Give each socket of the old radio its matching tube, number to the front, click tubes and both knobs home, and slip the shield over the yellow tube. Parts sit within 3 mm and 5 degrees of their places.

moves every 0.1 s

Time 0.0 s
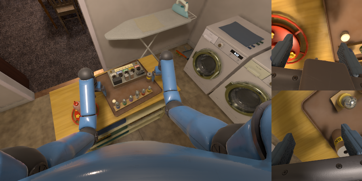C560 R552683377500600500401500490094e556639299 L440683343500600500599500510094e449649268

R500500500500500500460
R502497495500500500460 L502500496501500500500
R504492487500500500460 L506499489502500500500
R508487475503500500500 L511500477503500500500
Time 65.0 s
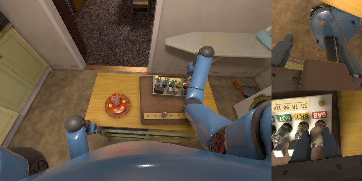C560 R605672376501600503600499501027e578634302 L441684279500600500599500510094e460647204

R514527527497500501500
R509534518
R505531509
R502522503
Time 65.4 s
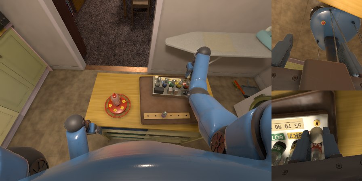C560 R610684385500600500600500501027e582626311 L441684279500600500599500510094e460647204

R500512500
hold
hold
hold
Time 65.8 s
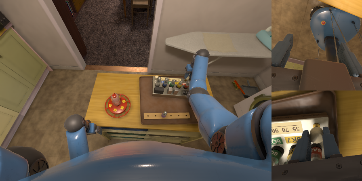C560 R610687386500600500600500501027e582626310 L441684279500600500599500510094e460647204

R499506499
R499512499
R500512500
R500509500
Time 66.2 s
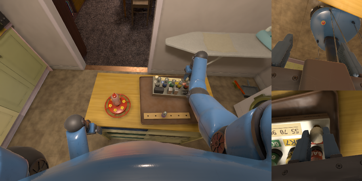C560 R610691385500600500600500501027e582626311 L441684279500600500599500510094e460647204

R500508500
R500509499
R500510499
R500511499
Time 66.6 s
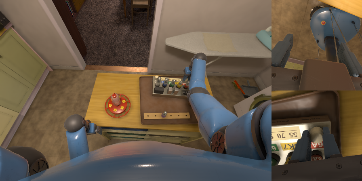C560 R610695386500600500600500501027e582625311 L441684279500600500599500510094e460647205

R500515499
R500519499
R500520499
hold
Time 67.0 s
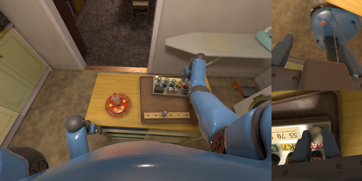C560 R611695388500600501600500501027e584623315 L442684280500600500599500510094e462647207

hold
R500514498
R500508498
R500503499
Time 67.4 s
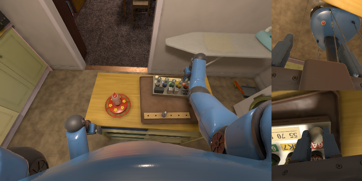C560 R610695386500600501600500501027e583625312 L442684279500600500599500510094e461647205

R500499499
R500498499
hold
hold
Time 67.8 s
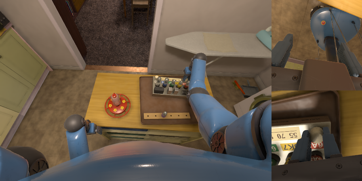C560 R610695385500600501600500501027e582626310 L441684279500600500599500510094e460647204

R500498499499500501511
hold
hold
hold
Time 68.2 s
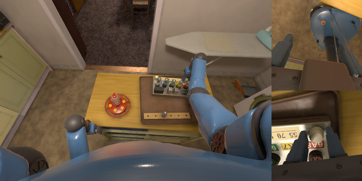C560 R610694385500600500600500501038e582625311 L441684279500600500599500510094e460647204

hold
R499500499
R499496500
R500489500
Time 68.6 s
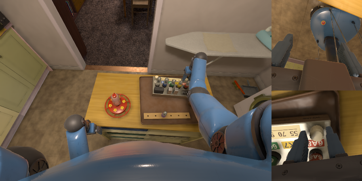C560 R610693385499600500600501501038e582625311 L441684279500600500599500510094e460647204

R500476498500498500500
R500461494500495500500
R501456486500487500500
R502461473500475500500
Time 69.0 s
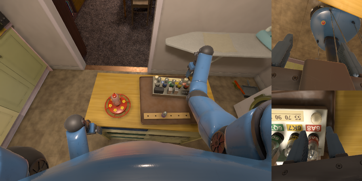C560 R610676381500600501599500516038e582628308 L441684279500600500599500510094e460647204

R503473460501464498517
R504488450504456496500
R504500445505451495500
R503509443503449494500
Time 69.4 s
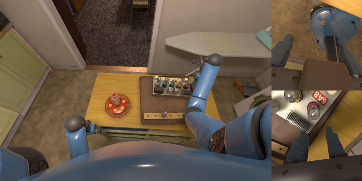C560 R612672359504600508566491575043e578642290 L441684279500600500599500510094e460647204

R503517446499450495500
R504524451495453498500
R504525461493460500500
R503519475494473500500
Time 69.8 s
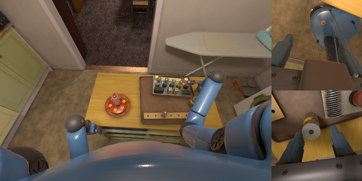C560 R613681340502600504507496600055e574649274 L441684279500600500599500510094e460647205

R502511486497485500500
R501505494
R500501499499499500500
R500500500
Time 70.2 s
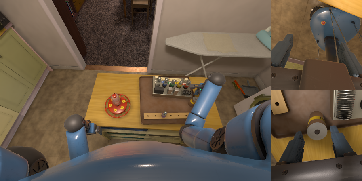C560 R614683337502600502498498600055e573650271 L441684279500600500599500510094e460647204

hold
R500503500
R501508501498500502500
R501517501
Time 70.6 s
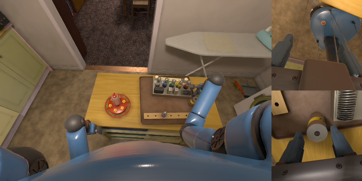C560 R614686338500600501498500600055e573650272 L441684279500600500599500510094e460647205

R500526501
R500529500
R500522500500500500500
R500512499
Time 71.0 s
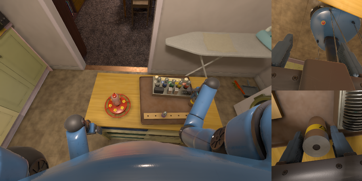C560 R614697338500600500498500600055e573650270 L441684279500600500599500510094e460647204

R500505500
hold
hold
R500499500500500500485
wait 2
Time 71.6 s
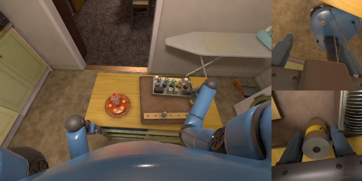C560 R614698338500600500498500600055e572650270 L441684279500600500599500510094e460647204

hold
hold
hold
R500499500
R500493500
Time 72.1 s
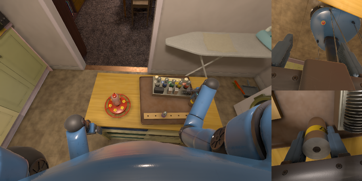C560 R614697338500600500498500600043e572650270 L441684279500600500599500510094e460647204

R499484500
R498469501501501499500
R496456503504503498500
R488448510510508496500
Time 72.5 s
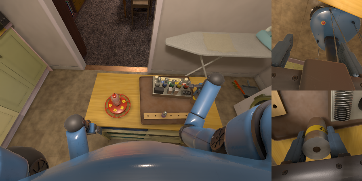C560 R613681339503600505502495600043e573650271 L441684279500600500599500510094e460647204

R479445520516514494500
R472453532516520497500
R468466543512524503500
R469481548506525507500
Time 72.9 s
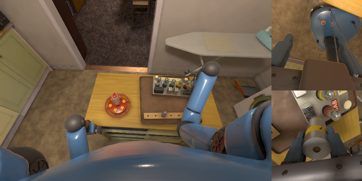C560 R600663355509597523533475591043e571649276 L442684279500600500599500510094e461647205

R472493546502523508500
R480499534500517507500
R487500521499511505500
R494499509
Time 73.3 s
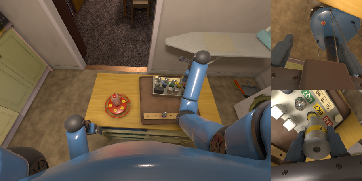C560 R592662367506598520555480581043e570644287 L441684279500600500599500510094e460647204

R498499502
R500500500500500500500
R500500500
hold
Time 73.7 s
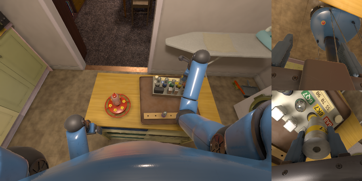C560 R592662368506598520555480581043e570644289 L441684279500600500599500510094e460647205

R501505501498499500500
R501511501495498501500
R501516502493499502500
R501519503491500503500
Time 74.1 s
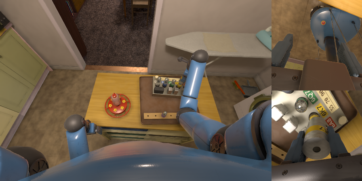C560 R592668369503599512554488583043e571643291 L441684279500600500599500510094e460647205

R501521504490500503500
R502521504490500502500
R501519503494500501500
R500517501498500501500
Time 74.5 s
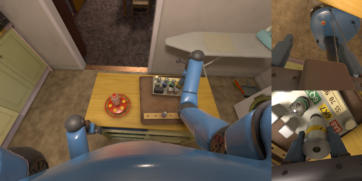C560 R593677370500600500554500584043e572640296 L441684279500600500599500510094e460647204

R499515499
R500513499
R500511499
R500510500
